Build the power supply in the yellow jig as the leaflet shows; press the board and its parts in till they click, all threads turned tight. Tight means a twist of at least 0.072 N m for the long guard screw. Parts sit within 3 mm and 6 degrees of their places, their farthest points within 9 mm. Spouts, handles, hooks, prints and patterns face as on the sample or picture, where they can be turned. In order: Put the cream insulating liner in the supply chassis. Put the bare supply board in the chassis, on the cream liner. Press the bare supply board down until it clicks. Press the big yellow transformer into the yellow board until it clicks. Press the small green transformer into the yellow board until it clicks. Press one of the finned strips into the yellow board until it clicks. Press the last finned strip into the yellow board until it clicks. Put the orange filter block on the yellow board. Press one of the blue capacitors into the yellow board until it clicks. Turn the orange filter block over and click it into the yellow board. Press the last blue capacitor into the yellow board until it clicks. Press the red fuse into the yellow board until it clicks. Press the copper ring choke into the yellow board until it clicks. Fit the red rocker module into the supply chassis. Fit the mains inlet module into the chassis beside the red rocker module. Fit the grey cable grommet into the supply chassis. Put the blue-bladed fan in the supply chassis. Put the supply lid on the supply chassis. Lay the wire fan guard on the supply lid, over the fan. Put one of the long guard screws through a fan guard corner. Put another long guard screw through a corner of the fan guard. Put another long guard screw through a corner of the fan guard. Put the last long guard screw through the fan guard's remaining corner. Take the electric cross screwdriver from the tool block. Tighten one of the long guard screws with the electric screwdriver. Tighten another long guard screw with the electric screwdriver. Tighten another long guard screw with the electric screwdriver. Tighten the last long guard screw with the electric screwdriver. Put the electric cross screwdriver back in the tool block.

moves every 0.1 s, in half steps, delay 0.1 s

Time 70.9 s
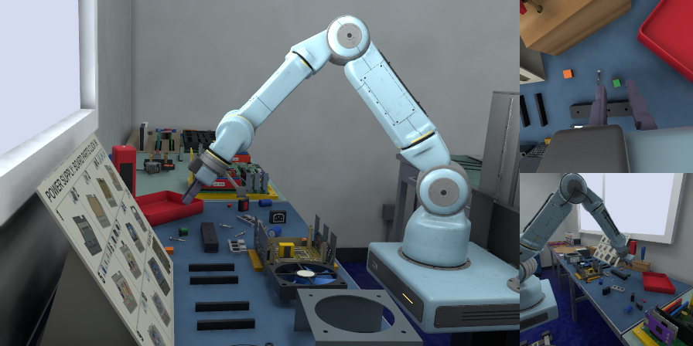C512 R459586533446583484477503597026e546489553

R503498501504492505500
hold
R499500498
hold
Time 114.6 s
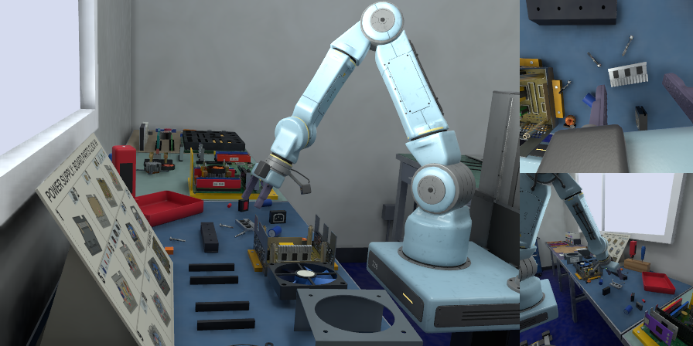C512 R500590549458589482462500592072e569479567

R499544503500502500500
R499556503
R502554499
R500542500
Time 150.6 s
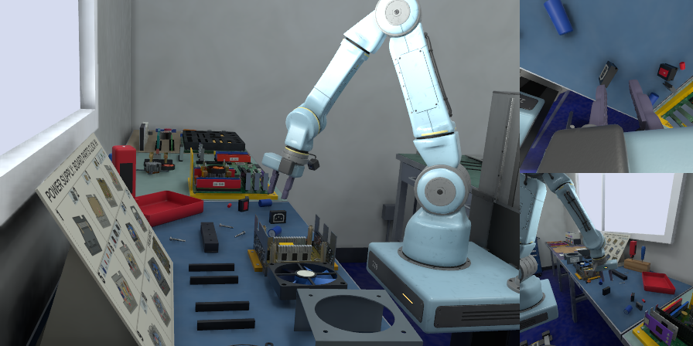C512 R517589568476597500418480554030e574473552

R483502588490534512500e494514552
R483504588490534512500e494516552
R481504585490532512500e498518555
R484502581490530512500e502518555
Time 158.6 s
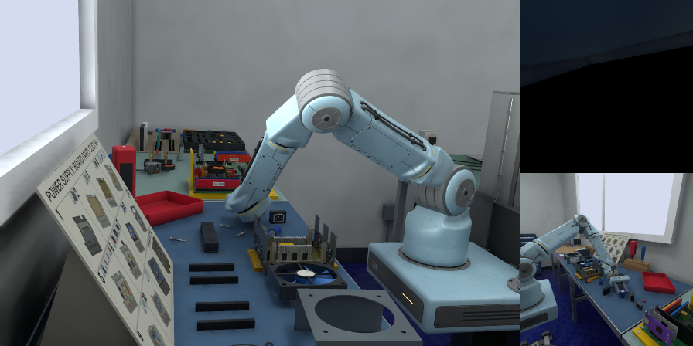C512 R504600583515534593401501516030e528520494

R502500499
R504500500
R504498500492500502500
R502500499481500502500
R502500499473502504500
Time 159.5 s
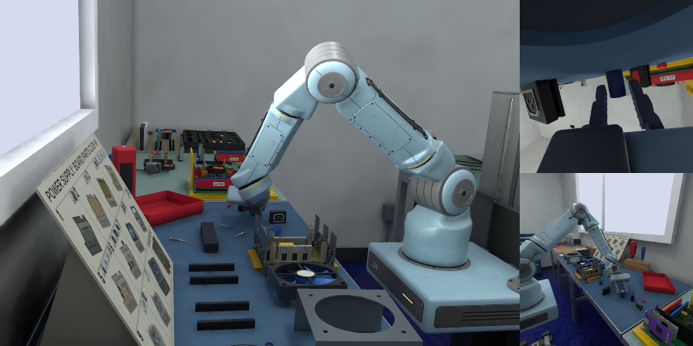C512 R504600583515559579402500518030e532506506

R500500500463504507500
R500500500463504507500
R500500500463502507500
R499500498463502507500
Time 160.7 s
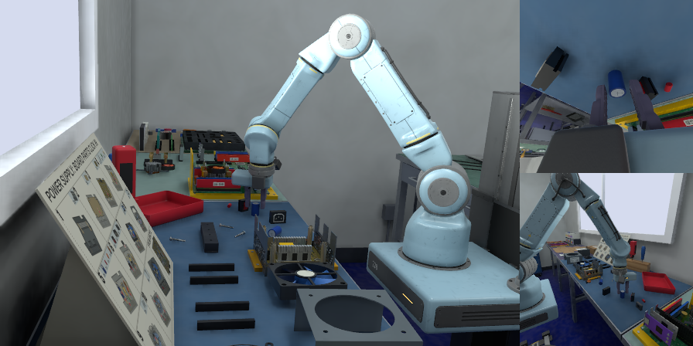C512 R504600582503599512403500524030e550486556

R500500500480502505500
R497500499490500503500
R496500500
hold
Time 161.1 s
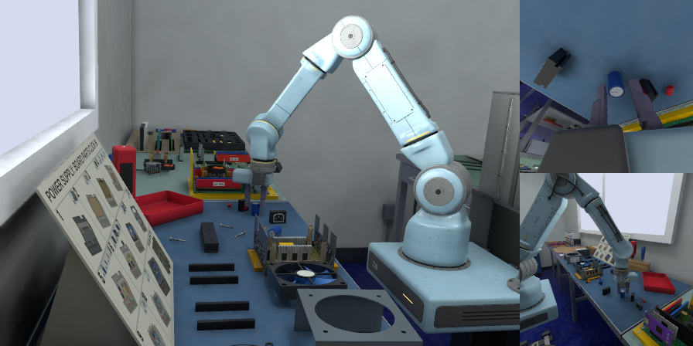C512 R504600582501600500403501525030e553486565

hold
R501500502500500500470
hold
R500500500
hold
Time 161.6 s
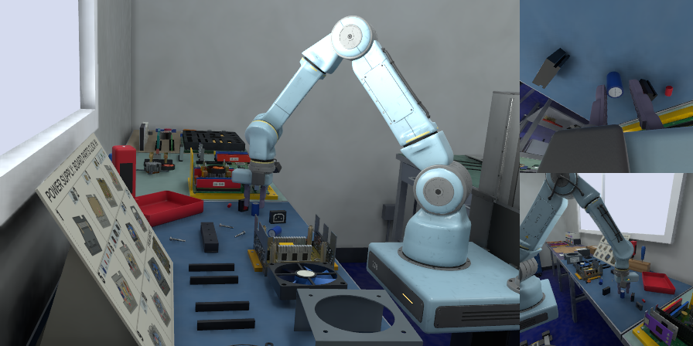C512 R503600582501600500403501525030e553487565

hold
hold
hold
hold
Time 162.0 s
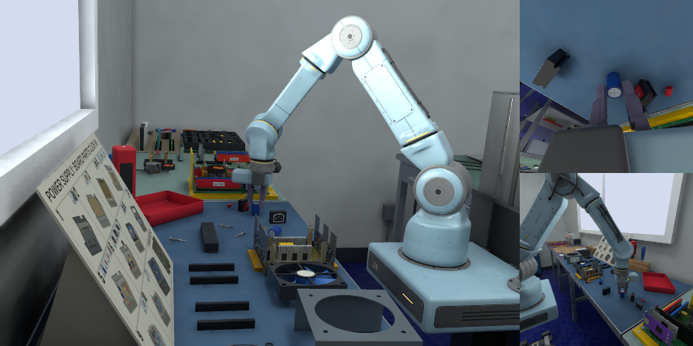C512 R503600582501600500403501525021e553487565

hold
hold
hold
hold
R505484482500496500500
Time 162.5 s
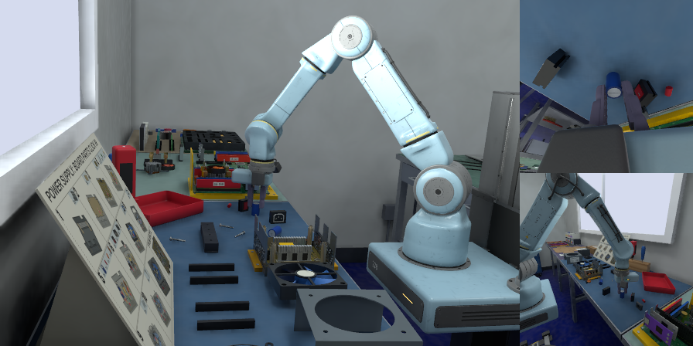C512 R503600582501600500403501525020e553487565

R508468461500494500500
R511466437500490500500
R515474421499486498500
R518476409500482500500
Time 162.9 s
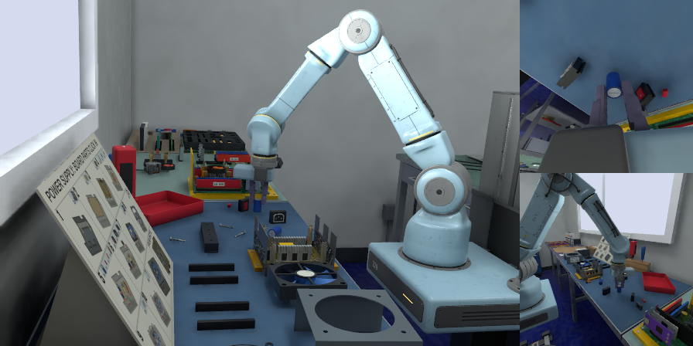C512 R504596576500600500403500522020e557483560

R520476399500482500500
R521476392500480500500
R520478395499480498500
R522478394499480498500
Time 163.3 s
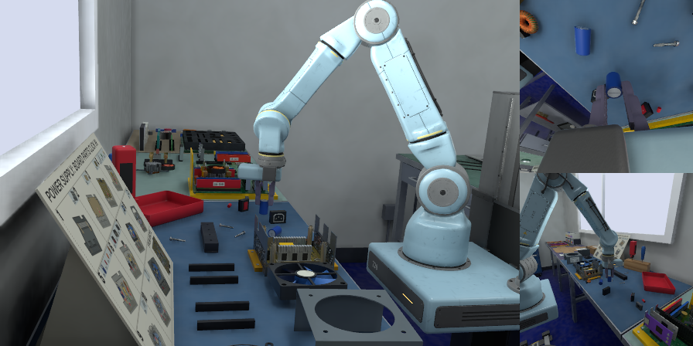C512 R508590553501600500400501507020e562478550

R520476395500482500500
R519476393498482501500
R520478395498480501500
R520482395499480498500
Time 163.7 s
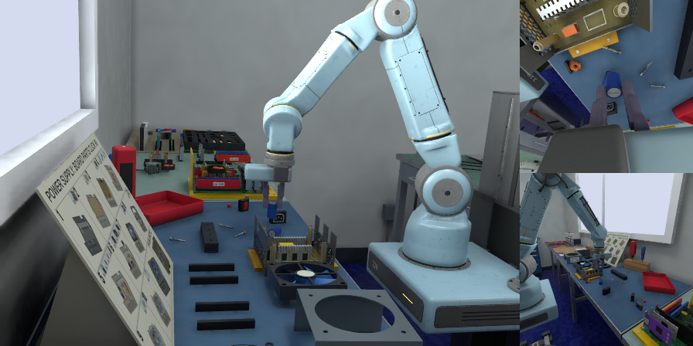C512 R512585530501600500400501493020e567474540

R522484394499480498500
R519492393500480500500
R519502397500482500500
R517514412500484500500
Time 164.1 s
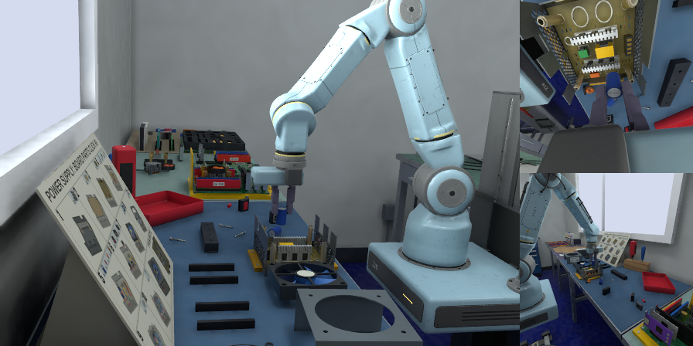C512 R516582507501600500403501478020e569474533

R512522432500488500500
R508536456498492501500
R503548479
R502552495
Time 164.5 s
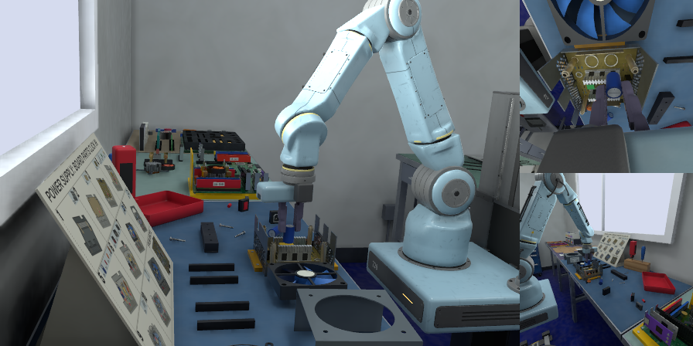C512 R519587492501600500405501468020e563477526

R501544497
R502528499
hold
hold
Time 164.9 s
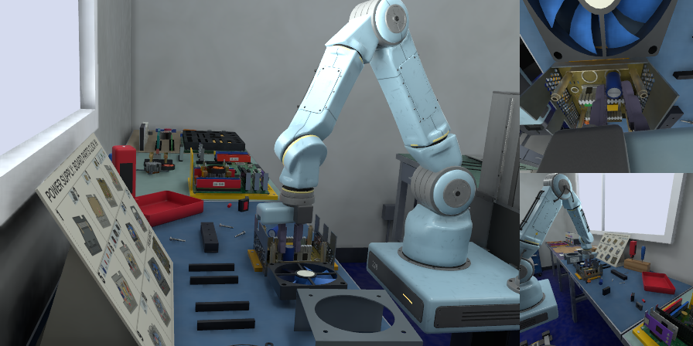C512 R519596491501600500405501468020e557480523

hold
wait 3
R498504501
R498510501
R500512500501500497500
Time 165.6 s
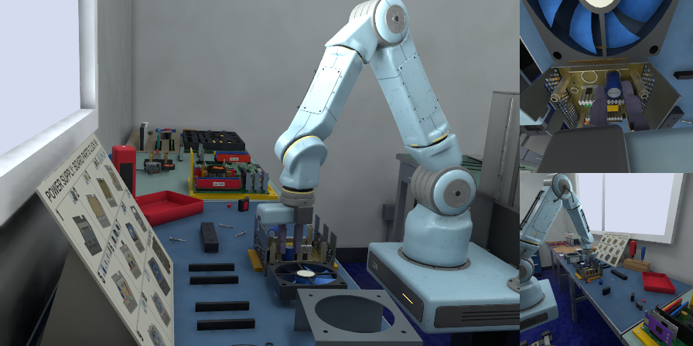C512 R519596491501600500405501468020e557480523

R500510500
hold
hold
R500510500
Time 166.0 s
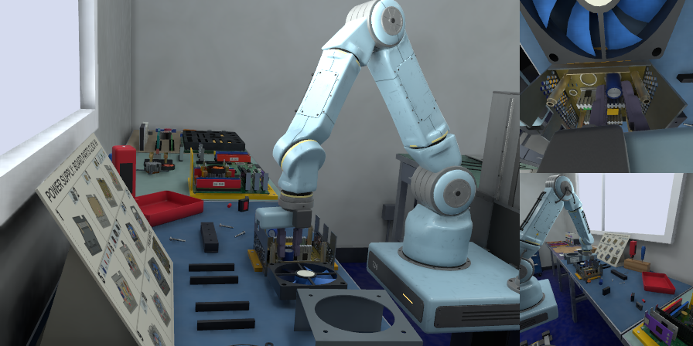C512 R519598491502600500405502468020e555481523

R500518500
R500524500
R500528500
R500530500
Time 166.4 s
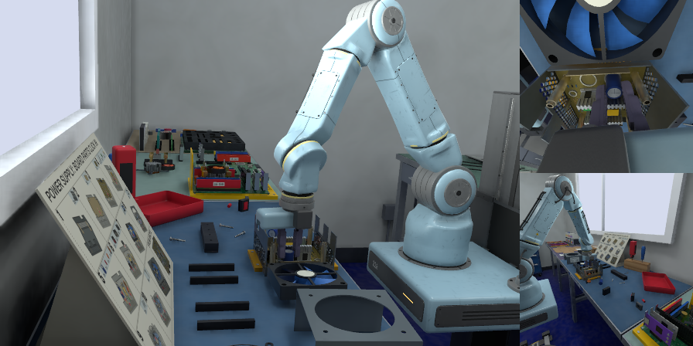C512 R519598491501600500405501468020e555481522

hold
hold
hold
R501514502500500500500
R503504501500500500510
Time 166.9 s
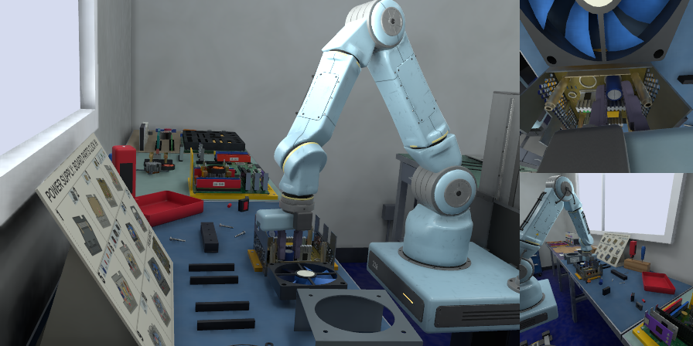C512 R519599491500600500405500468020e555482522

R503502501500500500507
R502500499500500500500
hold
hold
hold
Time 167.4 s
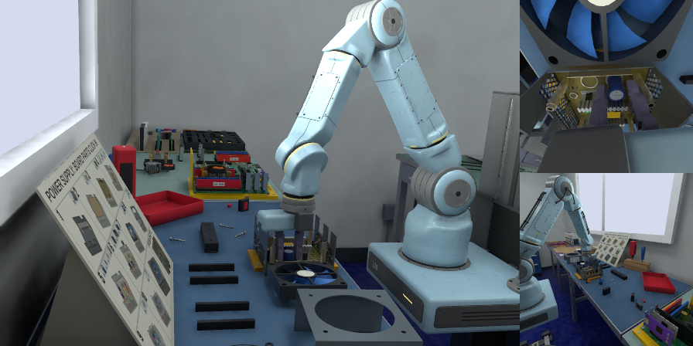C512 R520599491501600500405500468027e555481522

hold
R500498500
R500486500
R500472500
R501458502
R503452510500502500500
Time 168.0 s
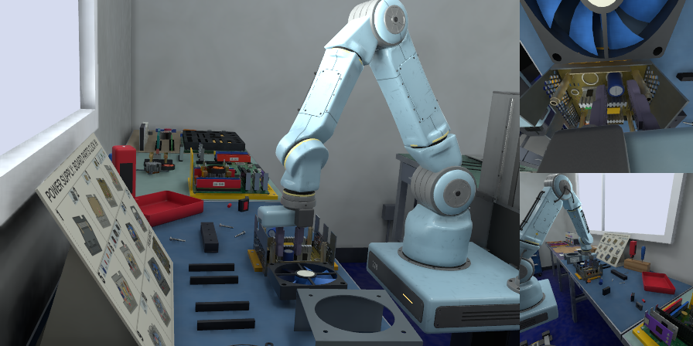C512 R520596491500600500405500468027e557480523

R506462535500506500500
R510476557500510500497
R511486559500512500500
R511494546499510498500
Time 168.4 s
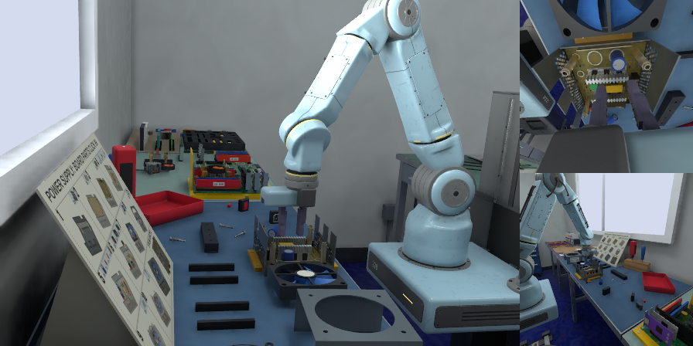C512 R521588498500600500404500472027e565475528

R509502536501506497500
R507504537502506499500
R511512550500510500500
R513524563500512500500
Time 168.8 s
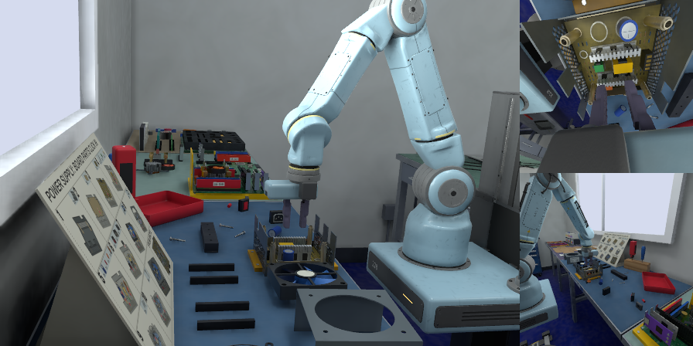C512 R523588507501600500402501478024e569474532

R509536551500510500500
R506542526
R502528508
R501510502
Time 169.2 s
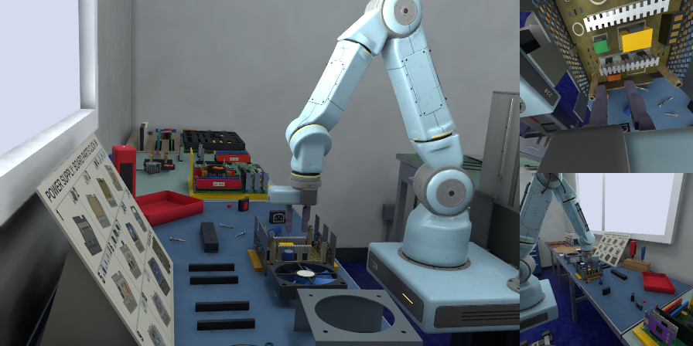C512 R526594516501600499401501485024e566475535

hold
hold
hold
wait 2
R500516500
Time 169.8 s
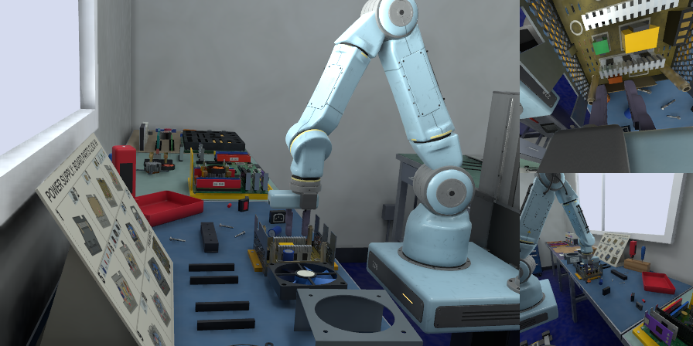C512 R526596517501600500401501485024e565475535

R498530501
R498530501
R500524500
R497512499
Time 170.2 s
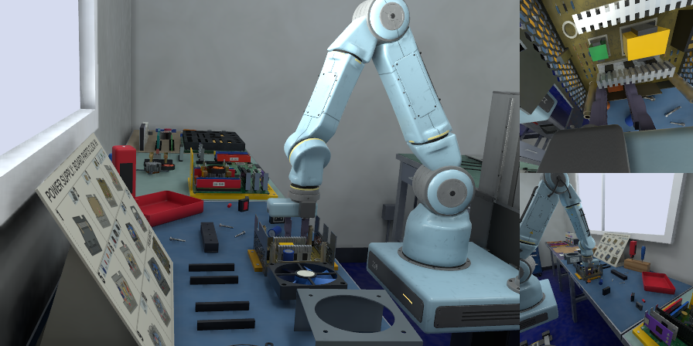C512 R526601517501600500401501485024e561477534

R496504500
R497500499
hold
R500500500500500500476
hold
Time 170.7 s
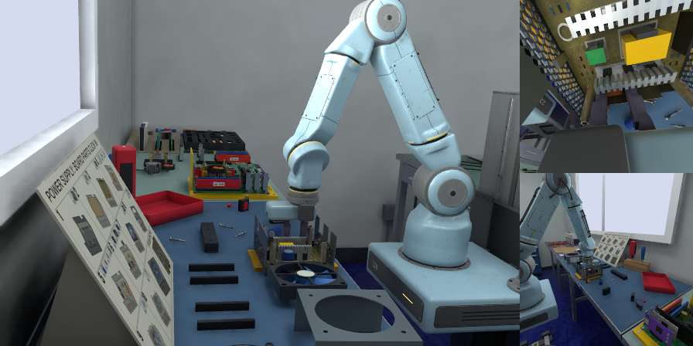C512 R525602517501600500401501485024e559478533

hold
hold
hold
hold
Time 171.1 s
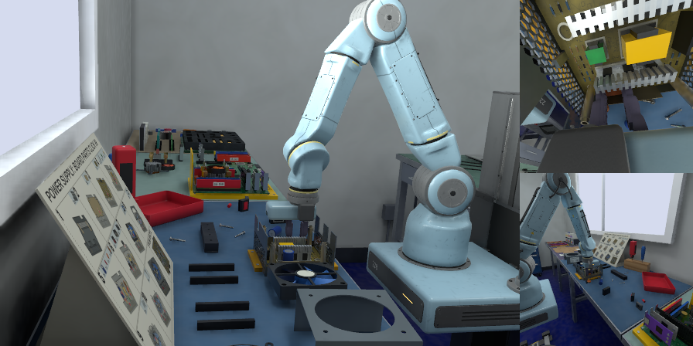C512 R525602517501600500401501485019e559478533

hold
hold
R500498500
R500496500
hold
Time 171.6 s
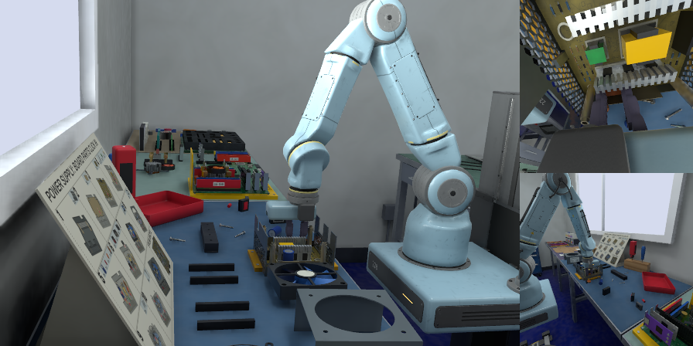C512 R525602517501600500401501485018e559478533

hold
hold
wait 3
R497474499
R494448496
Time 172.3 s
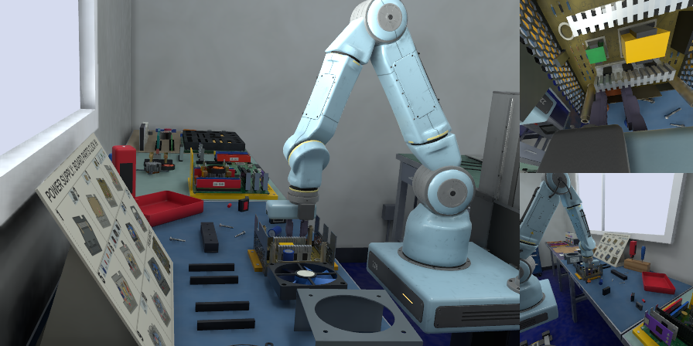C512 R525601517501600500401501485018e559478534

R480428492
R466428485
R463446483
R464468482
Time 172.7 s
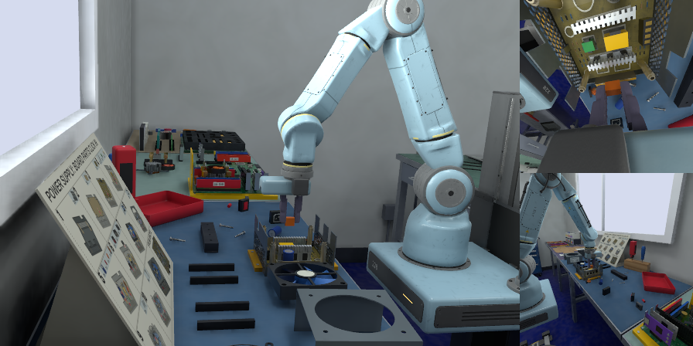C512 R521588515501600500401501485018e568474535

R469482486
R472488487
R463486483
R448482476
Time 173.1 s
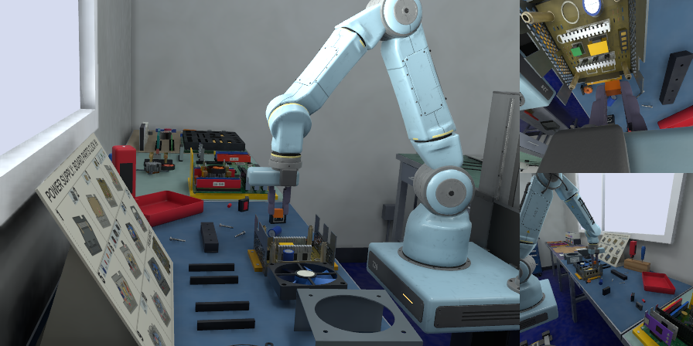C512 R513582511501600500401501485018e567474535

R449484478
R457488481
R469498486
R474508488
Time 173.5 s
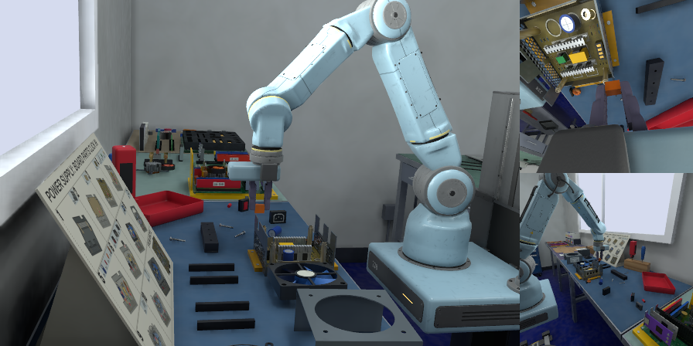C512 R503579507501600500401501485018e561477534

R469526486
R460542482
R465546483
R474538488
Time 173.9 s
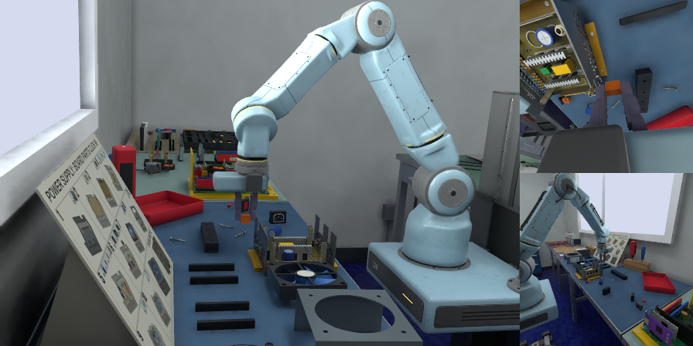C512 R496585504501600500401501485018e553482532

R482530491
R485528492
R480538490
R472550489
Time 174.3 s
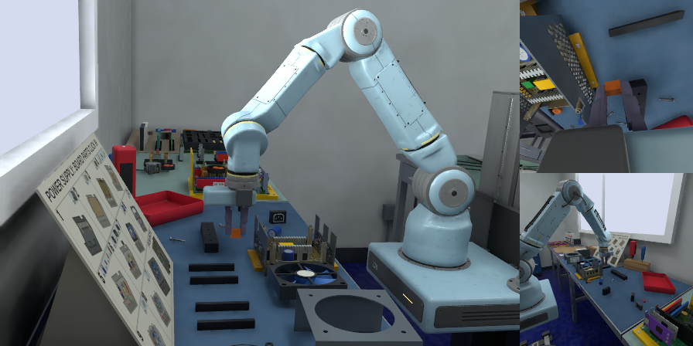C512 R492592502501600500401501485018e546487530

R474552488
R483540493
R491522495
hold
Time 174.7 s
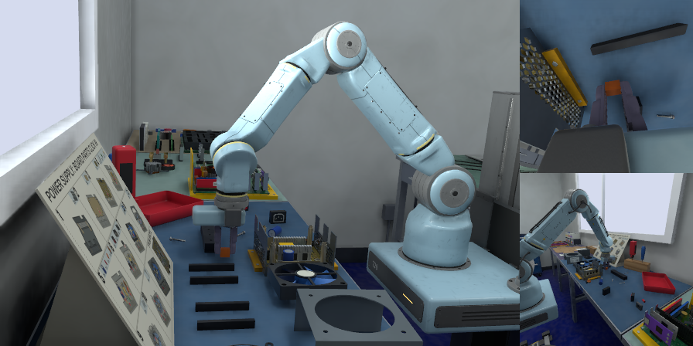C512 R486603500501600500401501484018e538494528

hold
hold
R500506500
R500512500500498500510
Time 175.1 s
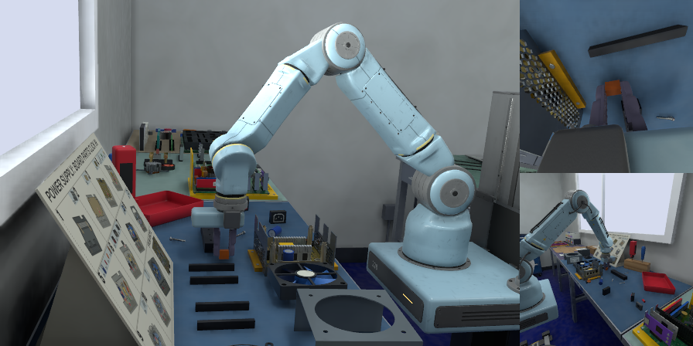C512 R486603500501600500401501484018e537494528

R500510500
hold
hold
hold
R503500501
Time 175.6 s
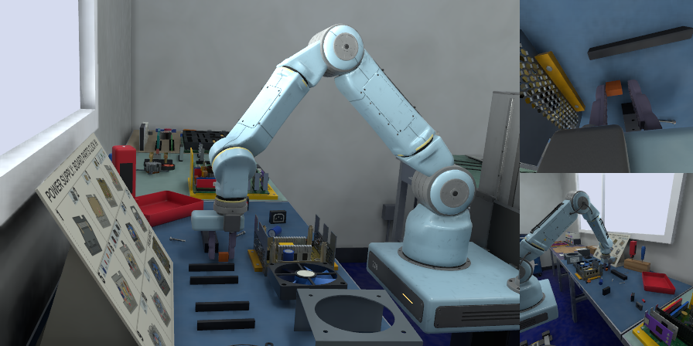C512 R486605500501600500401501484029e536495528

R505498502
R504498503493500499500
R501500502483500497500
R501500502472500493500
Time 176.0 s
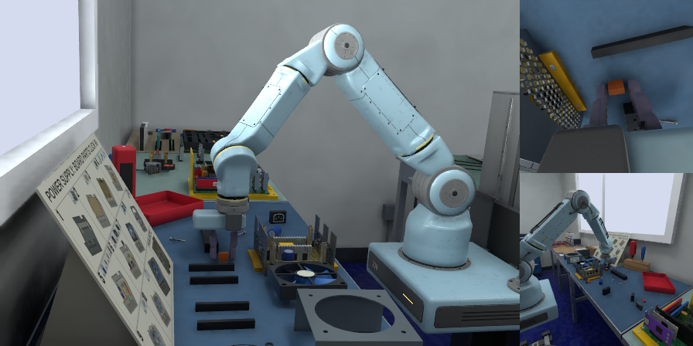C512 R487604500501600496401501484029e537495529

R500500500465500492500
R498498501463500493500
R498498501463500493500
R501498502463502493500
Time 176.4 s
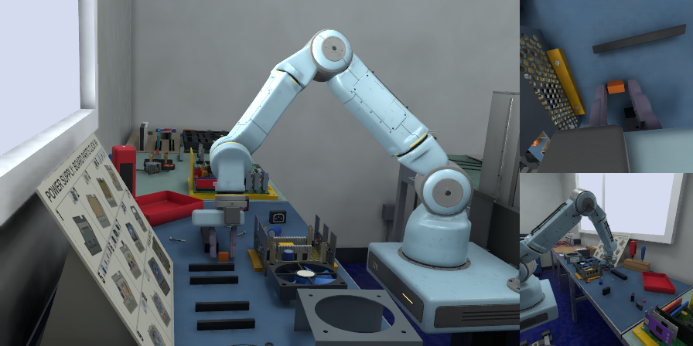C512 R487604500506596471401501483029e534498544

R501500502463502493500
R500498500463500493500
R498498501463500493500
R499498503471500496500
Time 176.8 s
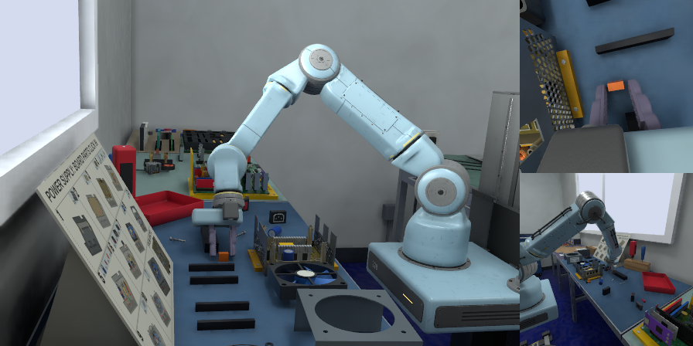C512 R487604500509586450401501484029e531506563

R499500503480500496500
R497500499490500498500
R495500498
hold
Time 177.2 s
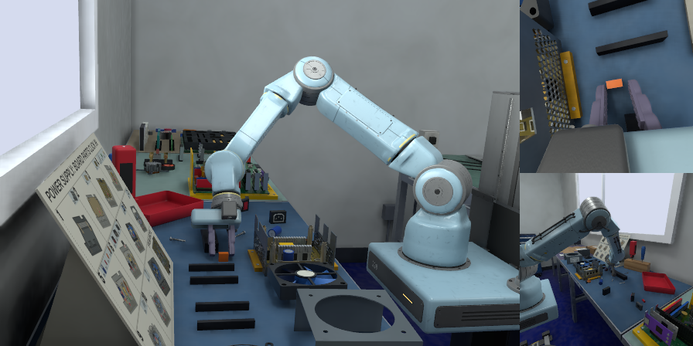C512 R486603500511577437401500484029e530513574

hold
R498500501499500498471
hold
R500500500500500500500
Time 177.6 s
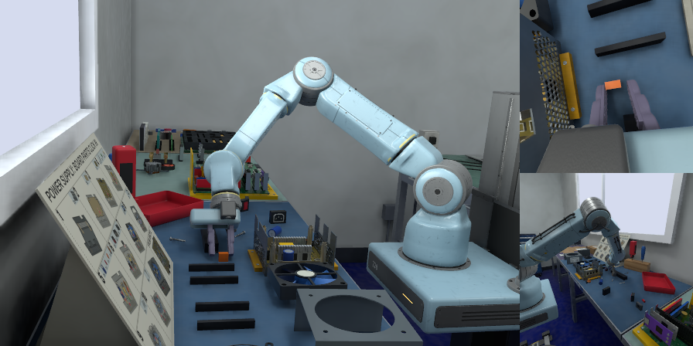C512 R486603500511577437401501484027e530513574

hold
hold
hold
hold
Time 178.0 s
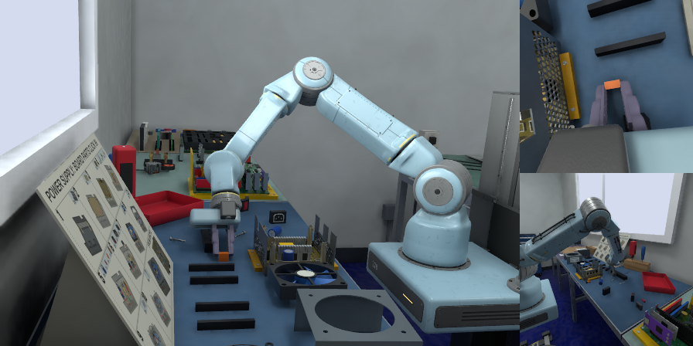C512 R486603500511576437401501484018e530513574

hold
R500496500508500503500
R500490500517500503500
R501492497524500504500
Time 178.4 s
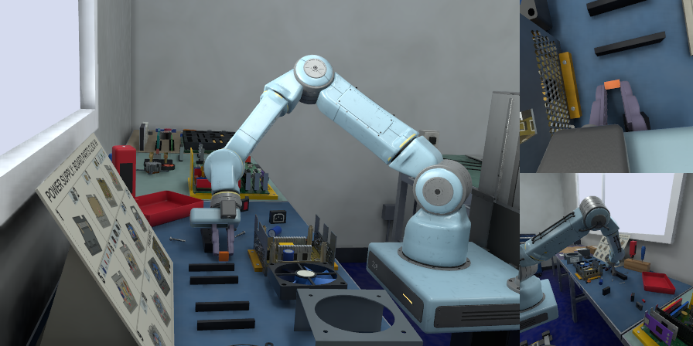C512 R486603500510579439401500484018e530512572

R499496498529500506500
R501498497534500506500
R502498499537500507500
R500498500537500507500
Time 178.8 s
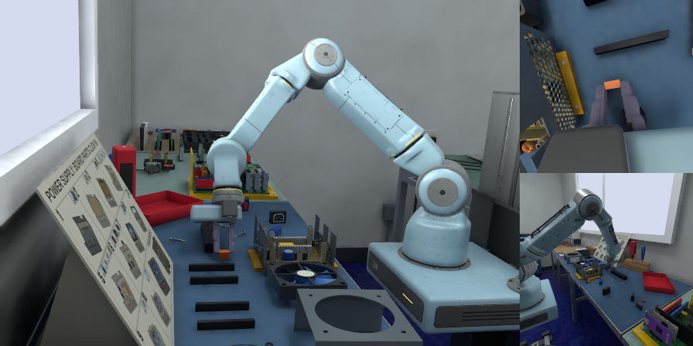C512 R486602500508591459401501484018e533502558

R500496500537500507500
R499496498537498507500e518472409
R500496500537498507500
R500498500537500507500
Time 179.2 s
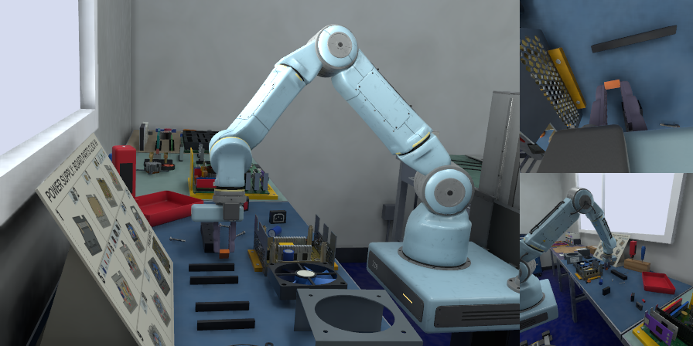C512 R486601500504599485401501484018e536495539

R500498500537500507500
R499498498537500507500
R501498497537500507500
R500502500537500507500
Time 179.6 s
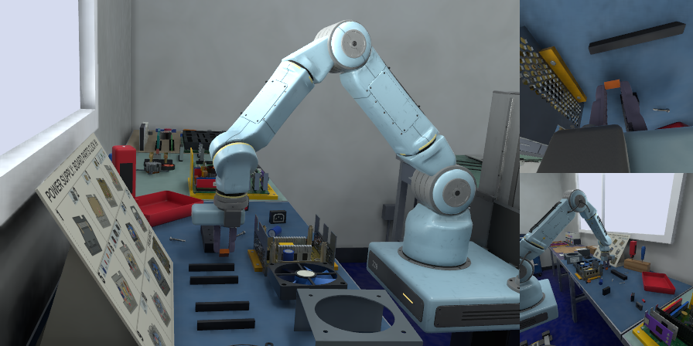C512 R486601500499599512401501484018e539493523

R500504500537498507500
R500502500538500506500
R501502497537500507500
R501502497537500507500
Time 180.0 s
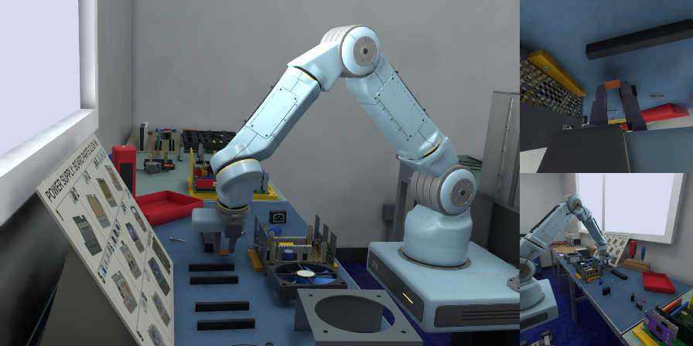C512 R486601500495592539401501485018e541496508

R502502499537500507500
R499502498537500507500
R501502497537500507500
R501502497534498506500
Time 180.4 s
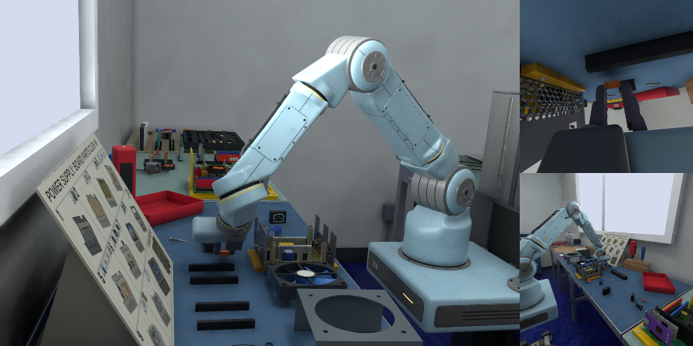C512 R486601500491578562401501485018e542501494

R501506497529498504500
R500514500520500504500
R500520500510500502510
R500514500504500500500
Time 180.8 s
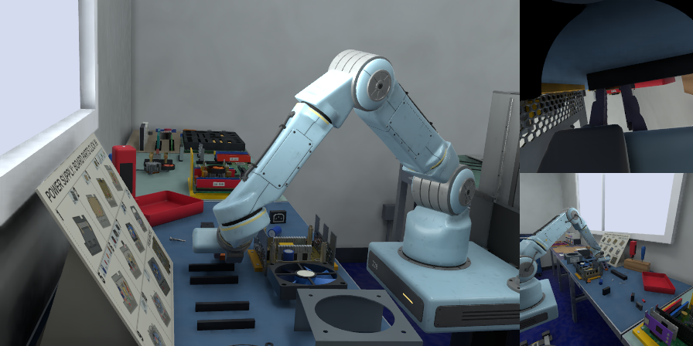C512 R486602500489566575401501484018e542508484

hold
hold
hold
R503500501
R505500502
